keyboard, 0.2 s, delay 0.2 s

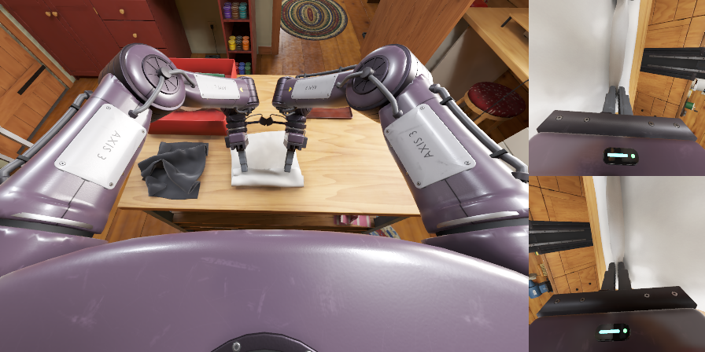R 80 565 325, -14 69 -71, 0 72 70, 5. L -68 565 326, 14 69 -71, 0 -72 -70, 5. Base. Head 0 63. Camera 603, 0 89 46, 100 0 0

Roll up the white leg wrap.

R> f4 w2 i1 L> f3 w2 i1
